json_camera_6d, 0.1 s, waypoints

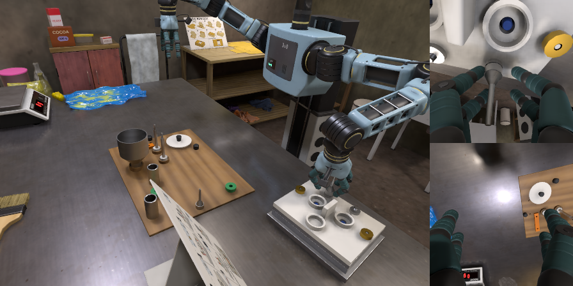R -181 -372 1047, -4 85 53, 34 51 -79, 112, tips 19 -66 131, 19 66 131, -19 66 131, -19 -66 131. L 329 119 751, 17 66 73, -81 -33 49, 34, tips 19 21 131, 19 -29 132, -19 -21 131, -19 21 131. Base. Camera 578, 4 -85 -53
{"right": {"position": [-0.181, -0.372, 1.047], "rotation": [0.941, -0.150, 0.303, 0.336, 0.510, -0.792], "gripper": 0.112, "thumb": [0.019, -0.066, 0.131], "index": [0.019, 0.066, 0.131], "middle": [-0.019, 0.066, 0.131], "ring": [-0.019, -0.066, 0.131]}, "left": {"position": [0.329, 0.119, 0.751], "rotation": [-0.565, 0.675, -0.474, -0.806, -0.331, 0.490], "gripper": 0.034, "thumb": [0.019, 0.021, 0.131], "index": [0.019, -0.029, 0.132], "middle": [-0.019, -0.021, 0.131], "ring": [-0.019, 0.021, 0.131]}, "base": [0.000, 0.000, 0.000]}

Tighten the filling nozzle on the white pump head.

{"right": {"position": [-0.183, -0.371, 1.045], "rotation": [0.941, -0.149, 0.303, 0.336, 0.509, -0.793], "gripper": 0.112, "thumb": [0.019, -0.066, 0.131], "index": [0.019, 0.066, 0.131], "middle": [-0.019, 0.066, 0.131], "ring": [-0.019, -0.066, 0.131]}, "left": {"position": [0.344, 0.130, 0.734], "rotation": [-0.570, 0.672, -0.473, -0.804, -0.335, 0.492], "gripper": 0.024, "thumb": [0.019, 0.021, 0.131], "index": [0.019, -0.019, 0.131], "middle": [-0.019, -0.020, 0.131], "ring": [-0.019, 0.021, 0.131]}, "base": [0.000, 0.000, 0.000]}
